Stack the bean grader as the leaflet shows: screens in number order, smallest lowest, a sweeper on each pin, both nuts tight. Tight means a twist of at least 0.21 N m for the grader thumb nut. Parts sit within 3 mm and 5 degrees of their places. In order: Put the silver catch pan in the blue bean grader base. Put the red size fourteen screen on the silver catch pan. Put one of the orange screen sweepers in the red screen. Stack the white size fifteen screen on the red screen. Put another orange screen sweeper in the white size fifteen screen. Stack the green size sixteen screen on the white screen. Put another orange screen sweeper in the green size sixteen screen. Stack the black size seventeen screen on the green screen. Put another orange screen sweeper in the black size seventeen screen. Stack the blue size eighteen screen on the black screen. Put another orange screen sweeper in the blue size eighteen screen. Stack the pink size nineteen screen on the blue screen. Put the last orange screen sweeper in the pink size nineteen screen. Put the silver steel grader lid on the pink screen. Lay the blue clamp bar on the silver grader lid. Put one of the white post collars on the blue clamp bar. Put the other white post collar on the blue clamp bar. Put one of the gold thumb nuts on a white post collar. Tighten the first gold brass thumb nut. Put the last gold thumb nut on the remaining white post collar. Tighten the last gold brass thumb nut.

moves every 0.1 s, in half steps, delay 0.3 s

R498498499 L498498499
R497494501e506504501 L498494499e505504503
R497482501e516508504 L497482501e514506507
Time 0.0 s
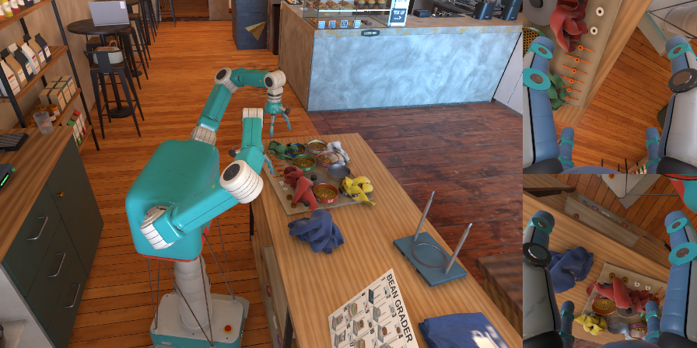C537 R492687508499600500512500599126t500427623i572500623m500572623r428500623e485647438 L512685589499600500488500401126t500573623i573500623m500427623r427500623e460650635

R497468501e521504507 L497468501e518498509
R500456500e519494508 L499456502e519486508
R498444499e513484509 L498444499e518480505
R497446501e509478509 L498446499e517476502
R497456501e508476506 L497456501e512474504
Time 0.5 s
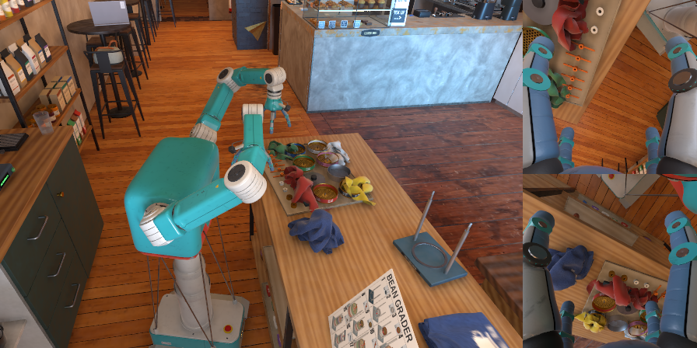C537 R492682508499600500512500599126t500427623i572500623m500572623r428500623e488647439 L512680589499600500488500401126t500573623i573500623m500427623r427500623e462650636

R500458500e506474506 L497458501e510472503
R498458499e504474505 L498458499e510472503
R498460499e504474505 L500460500e511472501
R497460501e506474506 L500460500e510474503
R499458502e506474506 L498456499e512474502
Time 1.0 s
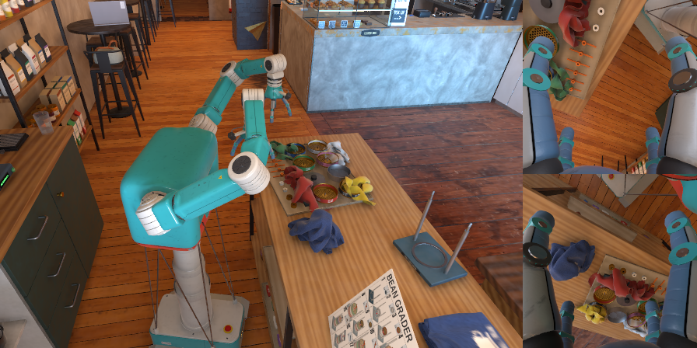C537 R492669508499600500512500599126t500427623i572500623m500572623r428500623e490641441 L512667589499600500488500401126t500573623i573500623m500427623r427500623e466643637

R500458500e506476506 L498458499e514476503
R498466499e509480505 L497466501e513480505
R497480501e509492505 L499478502e512490504
Re505504503 L500492500e508500502
hold
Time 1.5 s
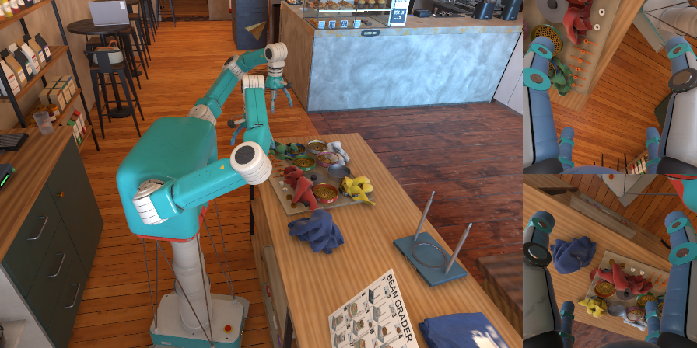C537 R492658508499600500512500599126t500427623i572500623m500572623r428500623e492634442 L512656589499600500488500401126t500573623i573500623m500427623r427500623e469636637

hold
R498494499
hold
B500500501
B500500506
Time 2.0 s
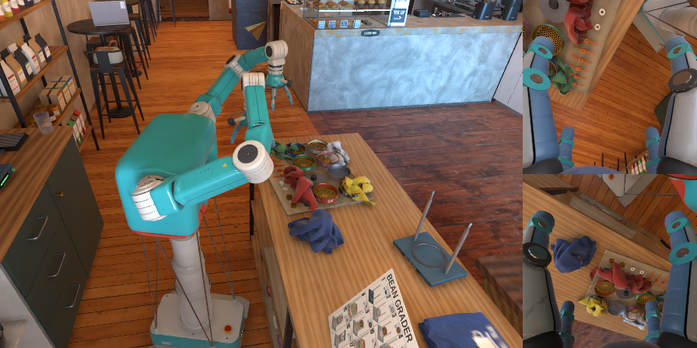C537 R492657508499600500512500599126t500427623i572500623m500572623r428500623e493633443 L513655589499600500488500401126t500573623i573500623m500427623r427500623e471635638

B499500514
B499500523
L492496502 B498501530
B498502537
R497498501 L497498501 B498503544
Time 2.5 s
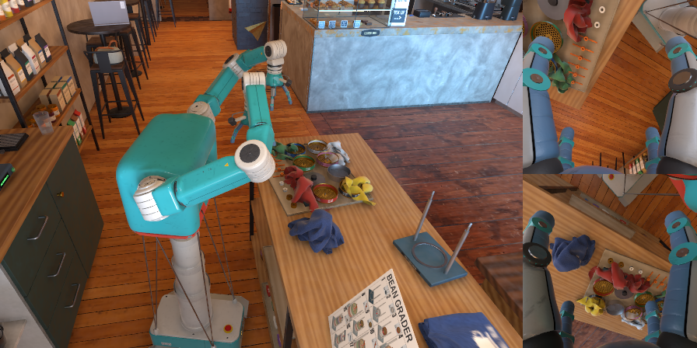C537 R493657509499600500510500600126t500427623i572500623m500572623r428500623e494633444 L511655591499600500491500400126t500573623i573500623m500427623r427500623e469635638

B497504550
L499498502 B497505556
R497496501 B497507562
B496509566
B496511571
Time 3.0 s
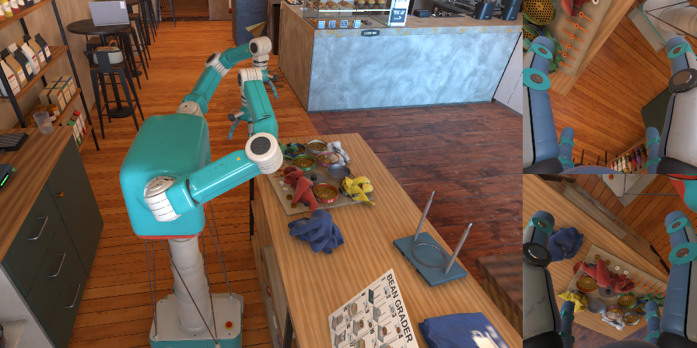C537 R489657519499600499495501600126t500427623i572500623m500572623r428500623e501633453 L495655602499600500506500400126t500573623i573500623m500427623r427500623e448635642

L499498502500498500500 B496512577
B496515579
L498498499 B495517580
R499498502 B495520585
B496522589
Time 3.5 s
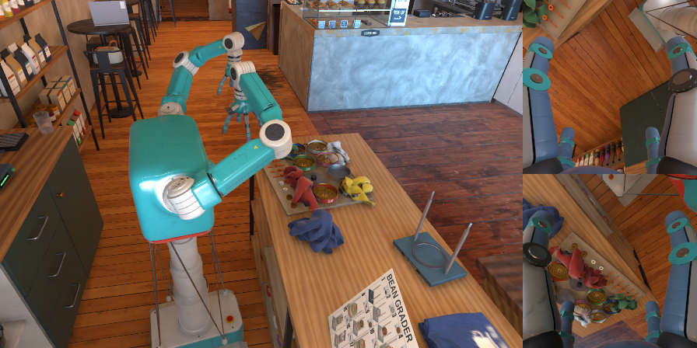C537 R482657534500600499470501595126t500427623i572500623m500572623r428500623e510633473 L466655616499600500532500405126t500573623i573500623m500427623r427500623e412635643

B497524590
B498527589
L500496500 B499529592
B500531587
B501534577
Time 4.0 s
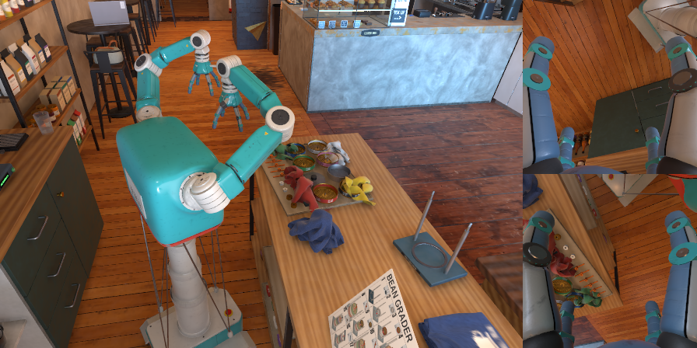C537 R470657548500600499443501582126t500427623i572500623m500572623r428500623e514633497 L431655622499600499558500418126t500573623i573500623m500427623r427500623e372635632

B502537570
B501539559
B501541547
L505498498 B500542553
B500544552
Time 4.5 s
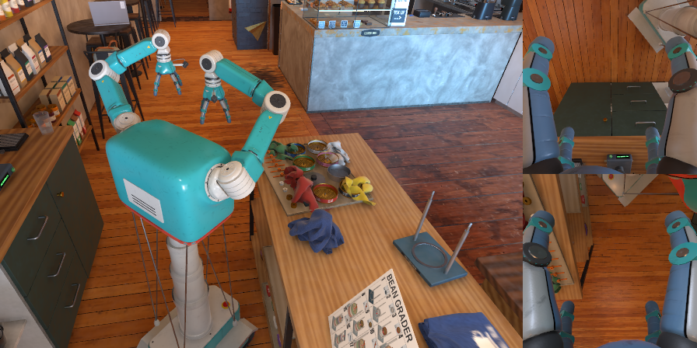C537 R453657561500600499419501559126t500427623i572500623m500572623r428500623e511633528 L392654618500600499581500442126t500573623i573500623m500427623r427500623e332635607

B500547536
B499548535
B499549533
L498498499 B500551523
B499552517
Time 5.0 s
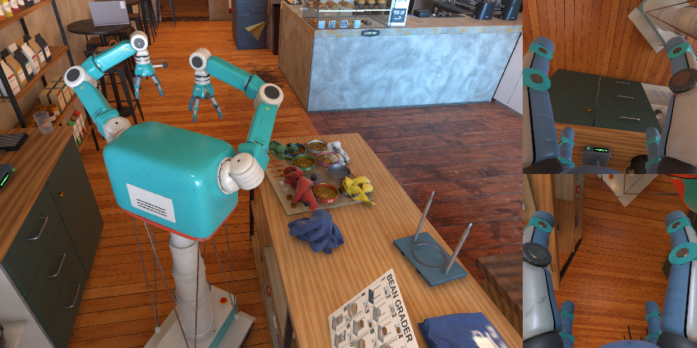C537 R443657566500600499410501543126t500427623i572500623m500572623r428500623e506633544 L373655611500600499591500458126t500573623i573500623m500427623r427500623e315635588

B499553503
R504498500 L504498500500502500500 B499553500
B501553506
B505554513
B512555513
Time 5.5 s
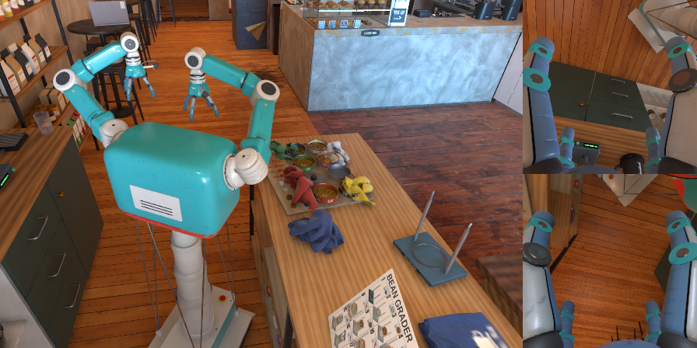C537 R439657568500600499407501536126t500427623i572500623m500572623r428500623e502633552 L365655608500600499594500465126t500573623i573500623m500427623r427500623e308635579

B518555519
B523555529
B527556539
L497496496 B530557545
R497498501 B533559550
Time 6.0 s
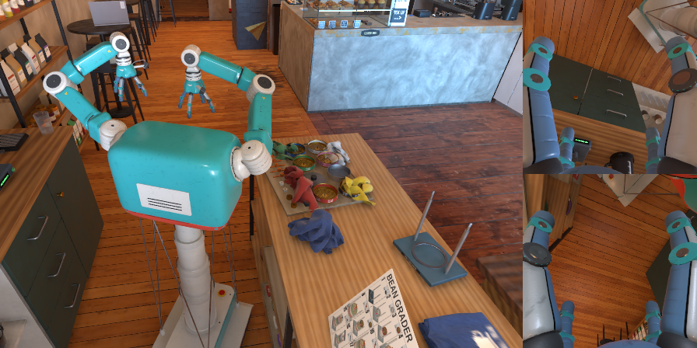C537 R433657577500600499403500524126t500427623i572500623m500572623r428500623e498633567 L355655607500600499597500477126t500573623i573500623m500427623r427500623e302635572

B536560555
L500498500 B537562558
R498498499 L498498499 B536563555
B535565551
B532567546
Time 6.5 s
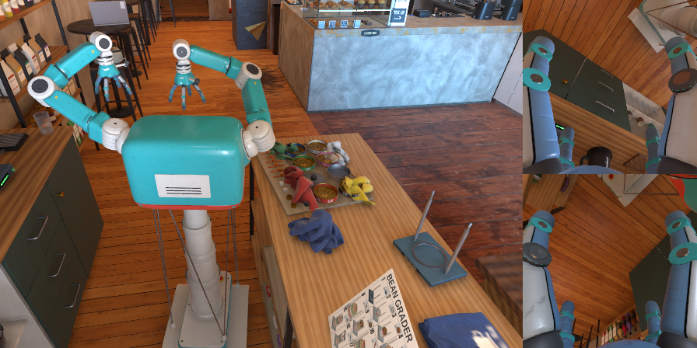C537 R418657597500600499400500498126t500427623i572500623m500572623r428500623e485633603 L335654605500600499600500502126t500573623i573500623m500427623r427500623e294635559

B528569539
B524570530
B520572519
B515574508
L501498498 B511575497
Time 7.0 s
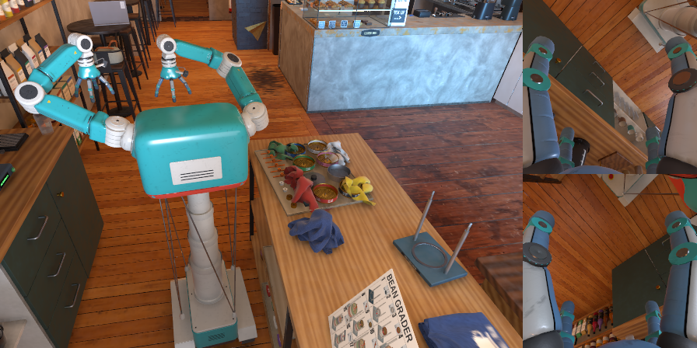C537 R400657614501600499404501473126t500427623i572500623m500572623r428500623e462633637 L318655601501600499596500528126t500573623i573500623m500427623r427500623e289635544

B506576486
B498577478
R505498503 B484575500
B472572518
B463571518
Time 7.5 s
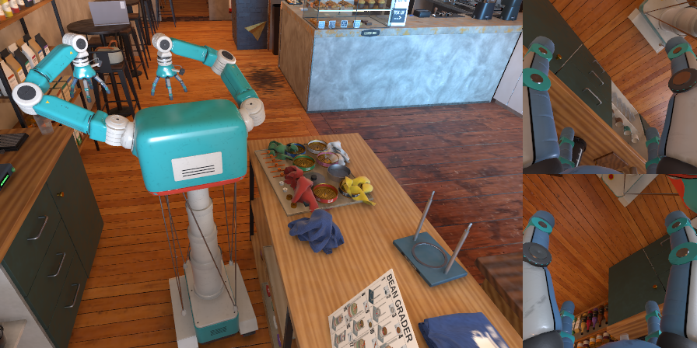C537 R398657618501600500404501472126t500427623i572500623m500572623r428500623e455633646 L315655604501600499596499529126t500573623i573500623m500427623r427500623e288635544

B455569516
B449568514
L503498499 B444567512
B441566511
B440564511
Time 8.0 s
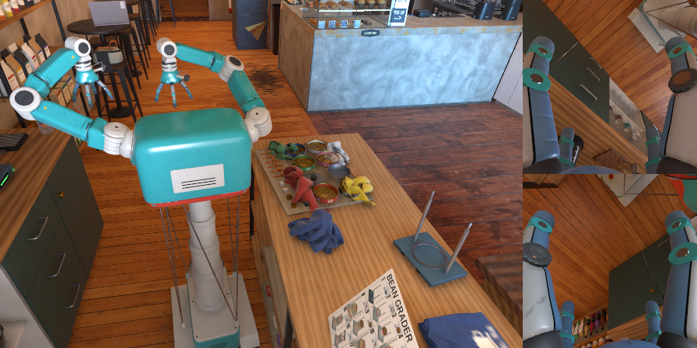C537 R406657597501600500403500475126t500427623i572500623m500572623r428500623e465633625 L323655586500600499597500525126t500573623i573500623m500427623r427500623e293635532

B443563512
B448562512
B455561513
B465560515
B476559517
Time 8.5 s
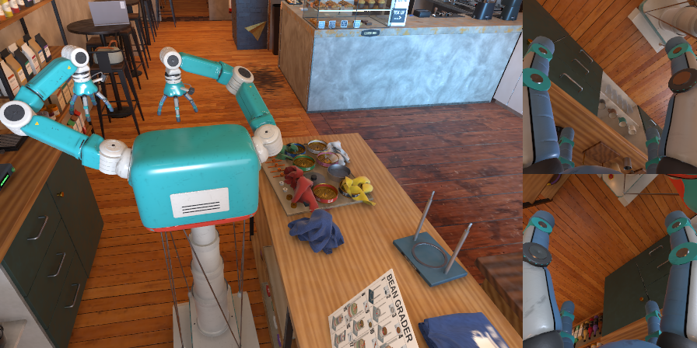C537 R416657565500600500402500479126t500427623i572500623m500572623r428500623e476633590 L333654557500600499598500522126t500573623i573500623m500427623r427500623e300635504

B487559518
hold
hold
hold
L501498498
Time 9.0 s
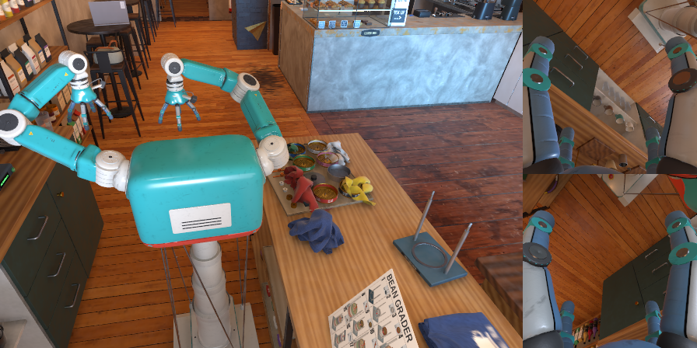C537 R421657549500600500402500480126t500427623i572500623m500572623r428500623e482633571 L338654542500600500598500520126t500573623i573500623m500427623r427500623e304635489

hold
hold
hold
hold
hold
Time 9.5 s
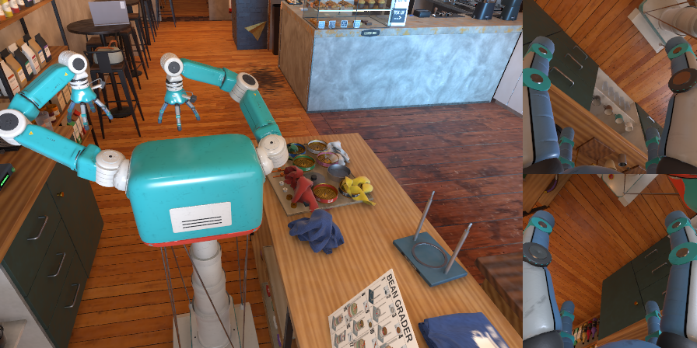C537 R421657550500600499402500480126t500427623i572500623m500572623r428500623e481633572 L338655544500600499598500520126t500573623i573500623m500427623r427500623e304635488

hold
B499500499
R500494500501500503500
R497486489502498505500 L494492477
R502476510502502510500 L500498500
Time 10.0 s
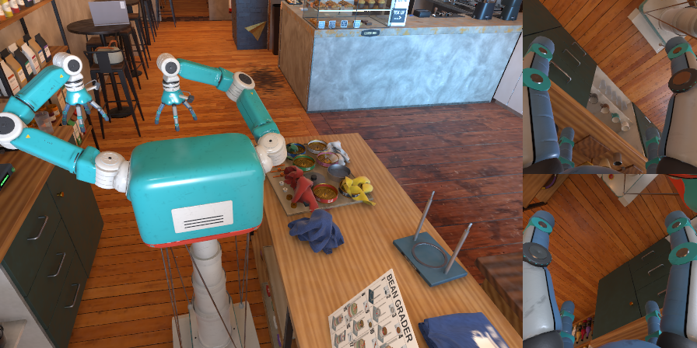C537 R418657550501600499403500477126t500427623i572500623m500572623r428500623e478633573 L335655541501600499597500523126t500573623i573500623m500427623r427500623e304635482

R508474536501506514500e519502510 L505500525
R504464536504506518500 L501500514
R499452522507504522500 L497496489
R506440519509504525500e528494508 L497494480
R513434536509504530500e530498511 L501496489
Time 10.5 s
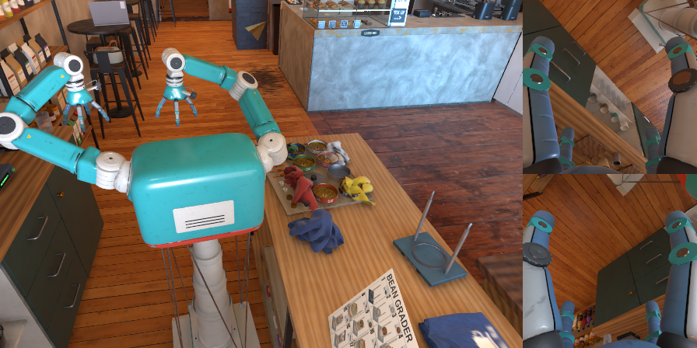C537 R418653554492600501403492477126t500427623i572500623m500572623r428500623e480633574 L335655540500600499597500525126t500573623i573500623m500427623r427500623e305635481

R518428555510506532500e539496512
R524416558511510535500e545494510
R536406555513512539500e549494510
R551396557519514542500e556494509
R566390564521518545500e561498509 L502496496
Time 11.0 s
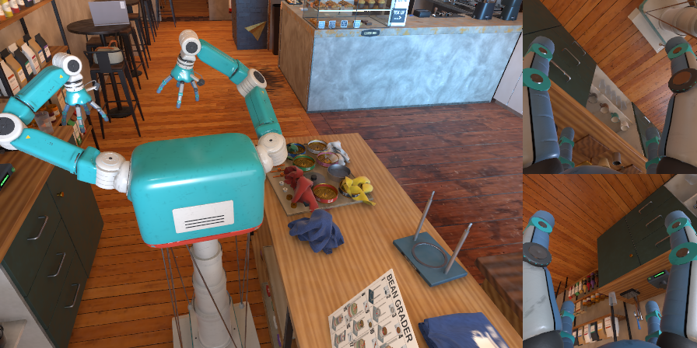C537 R420635565466593511407468481126t500427623i572500623m500572623r428500623e489631577 L334655538500600499597500525126t500573623i573500623m500427623r427500623e305635481

R582382568520522547500e567496506
R600378567522524548500e571496503
R623376563527526548500e574500501
R644376553528530549500e576500497
R662378540528532549500e574500492
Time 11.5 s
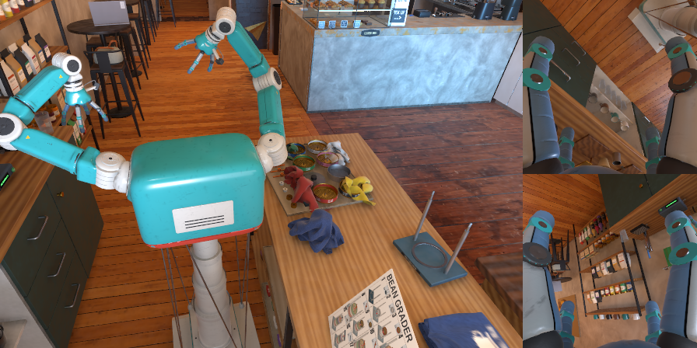C537 R437605583435568534425435486126t500427623i572500623m500572623r428500623e505629579 L334655538501600499597500525126t500573623i573500623m500427623r427500623e305635481

R671386523528532549500e569502489
R674398501528528549500e563504488
R669410476528524549500e551504489
R656426458528516546500e537502490
R638440444526506545500e522502493
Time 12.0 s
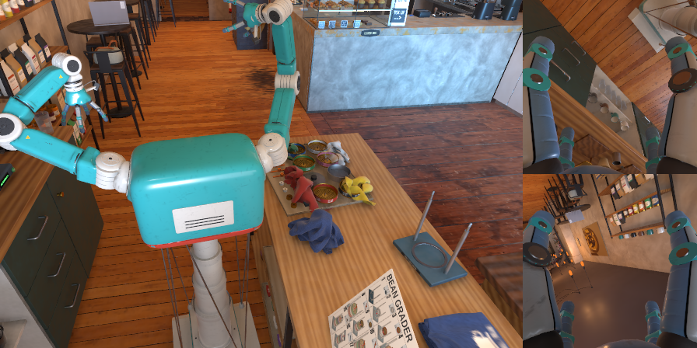C537 R480572595428521567457411482126t500427623i572500623m500572623r428500623e525629577 L334655538501600499597500525126t500573623i573500623m500427623r427500623e305635481

R618456436524498544500e505500498
R604472431522490543500e492498502
R595486432520484543500e482496504
R593498440520480543500e477498506
R593510452520480544500e474498507
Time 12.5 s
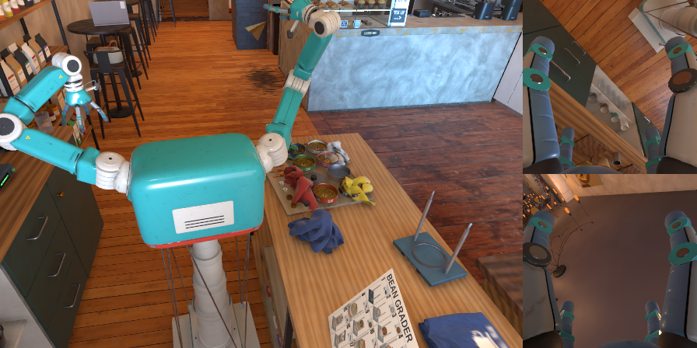C537 R519554581435473571496408462126t500427623i572500623m500572623r428500623e534629575 L334655538500600499597500525126t500573623i573500623m500427623r427500623e305635481

R595524462517480545500e473500508
R595534474515480544500e471498507
R594540484516482547500e466494505
R591542499514486550500e455484499
R589536515515494553500e445466489
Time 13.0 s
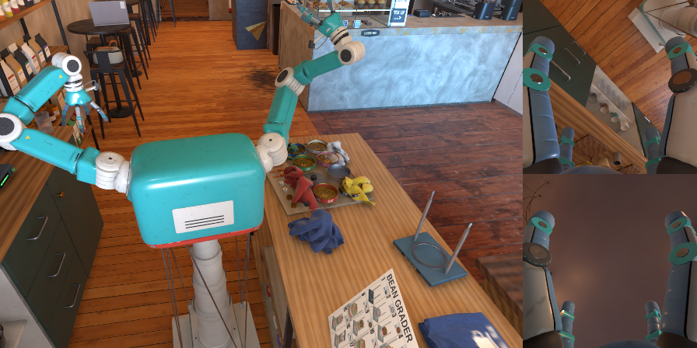C537 R545556567443435551541424449126t500427623i572500623m500572623r428500623e528629577 L334655538500600499597500525126t500573623i573500623m500427623r427500623e305635481

R579524535511508551500e434442472 L500498500
R556512548501518541500e432430457
R532504551490520531500e440428446
R516502547483522520500e452430441
R503506545477520510500e463436437
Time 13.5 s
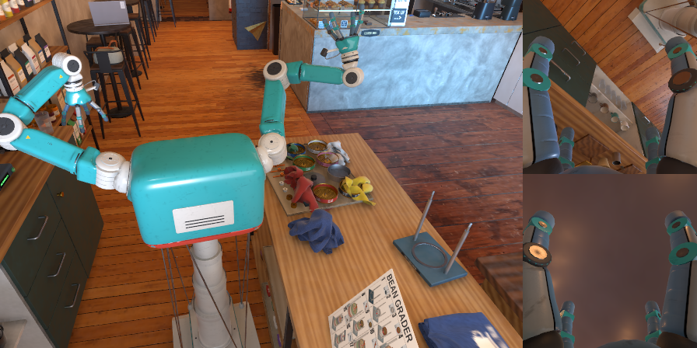C537 R569565571478410538571459443126t500427623i572500623m500572623r428500623e514621574 L334655538500600499597500526126t500573623i573500623m500427623r427500623e305635481

R493510544474516502500e472444438
R483516541472510497500e478452439
R476520537472506492500e484456440
R469524533474504489500e490462443
R464528529475500487500e494468447
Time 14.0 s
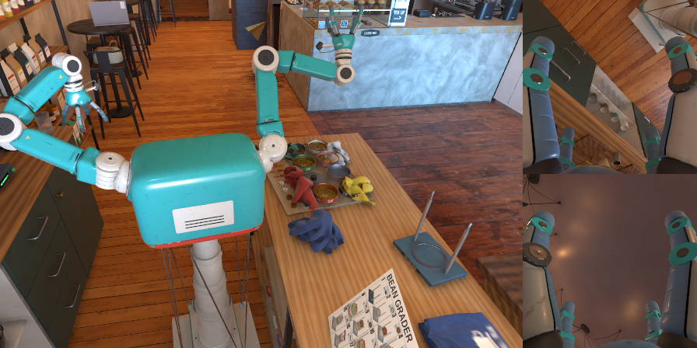C537 R571568585497417555566457439126t500427623i572500623m500572623r428500623e502603559 L334655538500600499597500526126t500573623i573500623m500427623r427500623e305635481

R461532527474498484500e498472453
R460532524477494483500e502476458
R461534518480492483500e506482463
R462536512483492482500e506484467
R461534509484492483500e508486472
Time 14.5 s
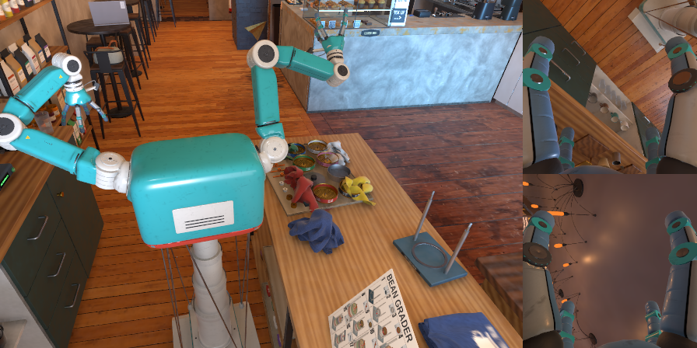C537 R561577595488433573559436451126t500427623i572500623m500572623r428500623e499593544 L334655538500600499597500526126t500573623i573500623m500427623r427500623e305635481

R462532507486490484500e509488475
R466528505490490485500e509492478
R470526502491490486500e509494482
R473522499493490487500e507494486
R476518499494492490500e507494488
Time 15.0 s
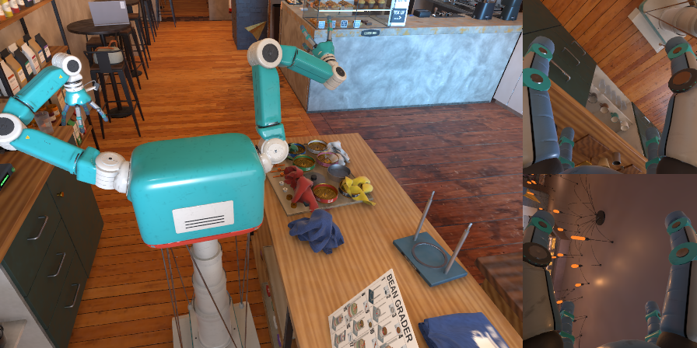C537 R550587598472447580551421466126t500427623i572500623m500572623r428500623e501589535 L334655538500600499597500526126t500573623i573500623m500427623r427500623e305635481

R481514497495494493500e506496489
R486508497497494494500e504498493
R492504498e504498497
R496502498e503498499
hold
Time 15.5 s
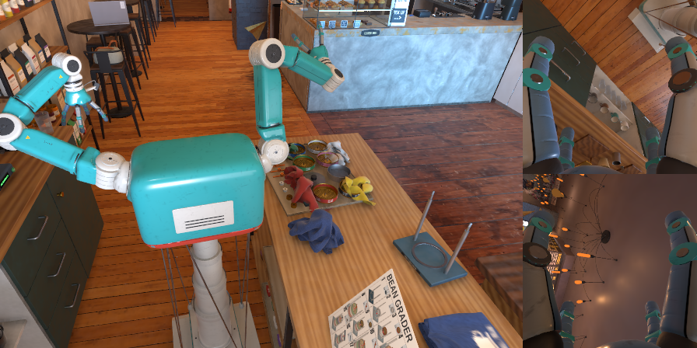C537 R543593598461455580545415474126t500427623i572500623m500572623r428500623e502587531 L334655538500600499597500526126t500573623i573500623m500427623r427500623e305635481

hold
hold
hold
R501496498
hold
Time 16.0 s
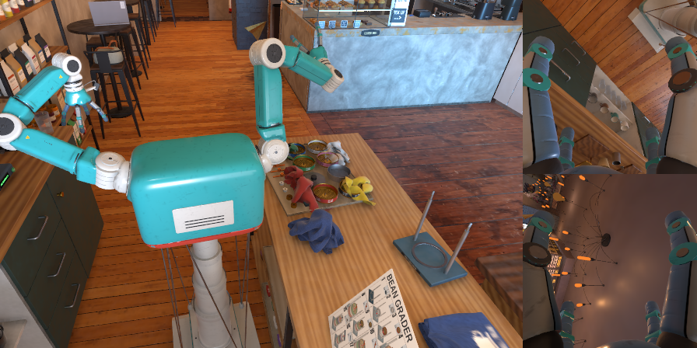C537 R542594598460455580545414475126t500427623i572500623m500572623r428500623e503587530 L334655538500600499597500526126t500573623i573500623m500427623r427500623e305635481

R501496498
R501496498
hold
hold
hold
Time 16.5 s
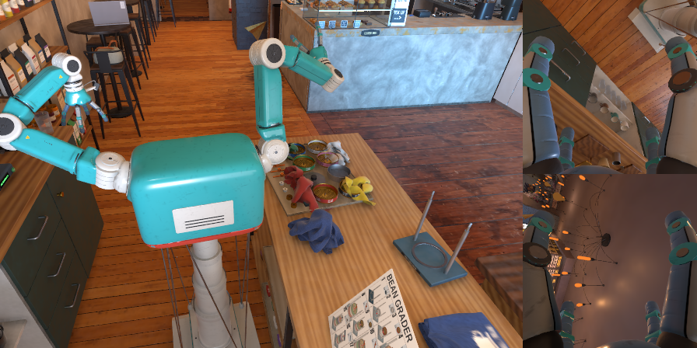C537 R543594598460455580545414475126t500427623i572500623m500572623r428500623e503587530 L334655538500600499597500526126t500573623i573500623m500427623r427500623e305635481

R503498499
R509500500498502499500
R514502503496506500500
R519504503496510500500
R525506504497512501500e496508520
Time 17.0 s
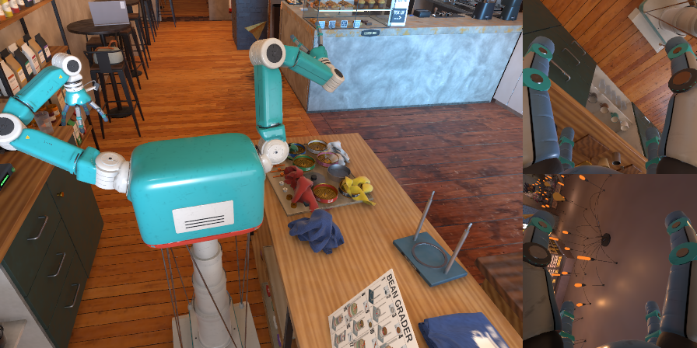C537 R543594598460456580545414475126t500427623i572500623m500572623r428500623e503587530 L334655538500600499597500526126t500573623i573500623m500427623r427500623e305635481

R532508503495514502500e495512527
R538510504493516501500e495512527
R543510505493520501500e497512528
R546510502493522501500e497514532
R553508499493526501500e495516536
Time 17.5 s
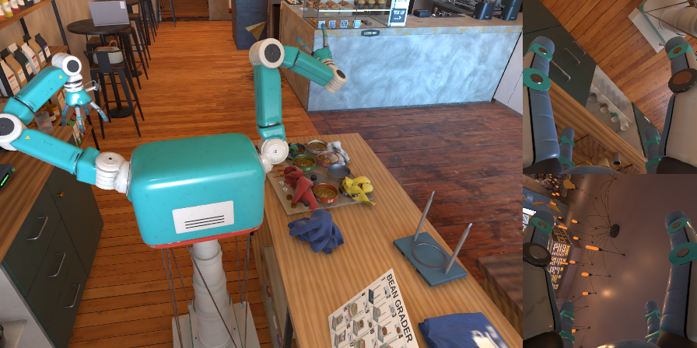C537 R550596600469460586542413474126t500427623i572500623m500572623r428500623e502588534 L334655538500600499597500526126t500573623i573500623m500427623r427500623e305635481

R556508496493528501500e496520538
R560506493494530499500e496524541
R562504490495532497500e496526546
R562500485495534497500e495530547
R561496478495536497500e494534549
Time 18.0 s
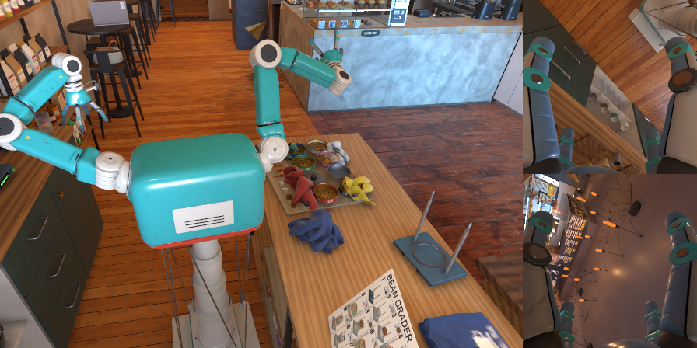C537 R565599600491466594536411471126t500427623i572500623m500572623r428500623e501593543 L334655538500600499597500526126t500573623i573500623m500427623r427500623e305635481

R559488475497536494500e496538550
R555482473498536492500e498542551
R550474470498538490500e497546553
R540466467500538487500e497552553
R528458468502536483500e500556552
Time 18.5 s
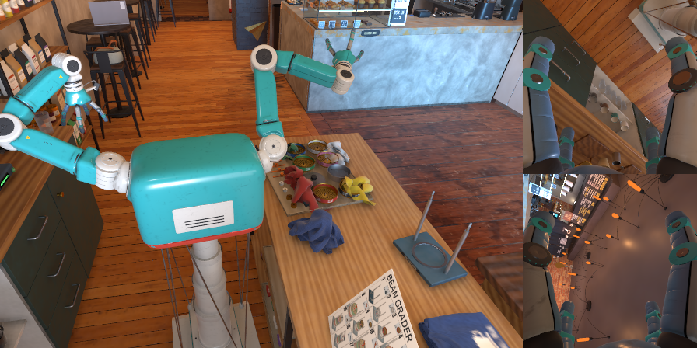C537 R582599595520470593521408466126t500427623i572500623m500572623r428500623e501601556 L334655538500600499597500526126t500573623i573500623m500427623r427500623e305635481

R517450468504534480500e501562553
R503442472506534476500e504568552
R487436477508530472500e505574550
R470432484507526470500e507578547
R455432494508524468500e512582542
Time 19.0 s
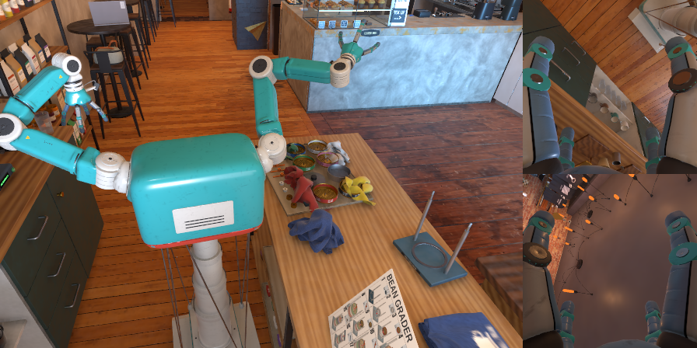C537 R591588587545464582494407463126t500427623i572500623m500572623r428500623e501616570 L334655538500600499597500526126t500573623i573500623m500427623r427500623e305635481

R444434502510522464500e515588540
R438438510510522464500e525590534
R438442515510524464500e537592529
R442444515510530464500e554590522
R450444510514538465500e565586514
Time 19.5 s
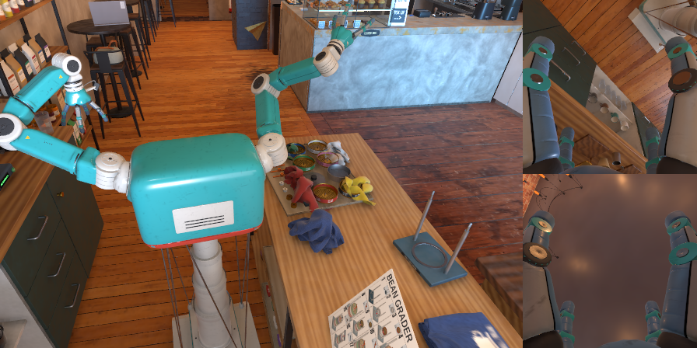C537 R579569585549444567457418462126t500427623i572500623m500572623r428500623e504637582 L334655538500600499597500526126t500573623i573500623m500427623r427500623e305635481

R455446503518544462500e580576504
R455450499520546458500e590566496
R449456498519546456500e589552486
R437462499520546449500e591544478
R422472506519546442500e593534470
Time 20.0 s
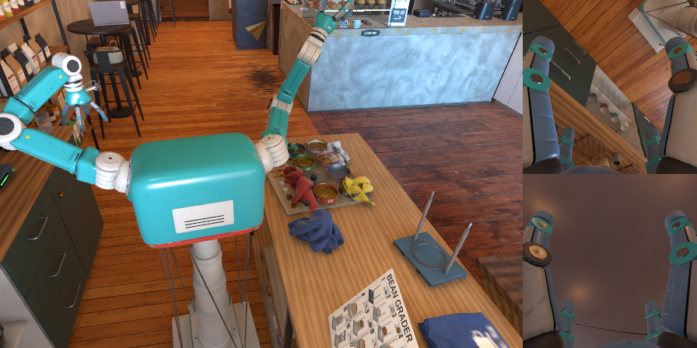C537 R565554588544421542422443476126t500427623i572500623m500572623r428500623e519660587 L334655538501600499597500526126t500573623i573500623m500427623r427500623e305635481

R408486519517544434500e595524462
R395504535511542424500e598516452
R388528554503540418500e594504446
R387556572497536412500e592496438
R398588591488534408500e585486434
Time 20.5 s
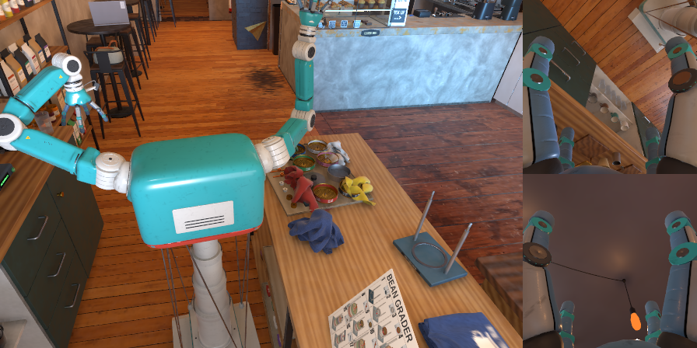C537 R542547591506401515401496510126t500427623i572500623m500572623r428500623e544670580 L334655538500600499597500526126t500573623i573500623m500427623r427500623e305635481

R420622609475532403500e579474431
R451656619464532402500e572466425
R489686619453532400500e564454423
R533710608442534404500e554446420
R582728589431536409500e541444427
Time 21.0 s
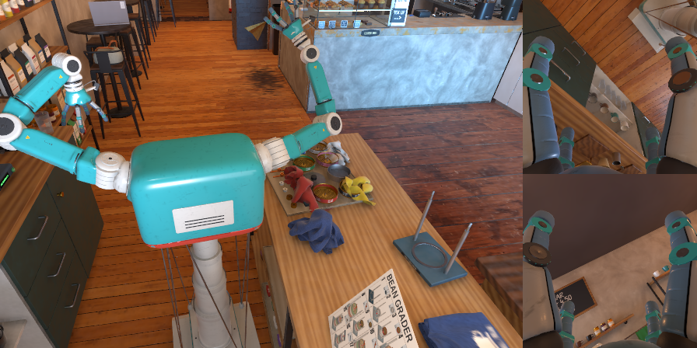C537 R514572617436433537440574531126t500427623i572500623m500572623r428500623e567668564 L334655538501600499597500526126t500573623i573500623m500427623r427500623e305635481

R631744565415542417500e528444434
R660730531410544430500e517442441
R654698500419542452500e508458464
R620654487434538474500e503478481
R583628488449532489500e500494496
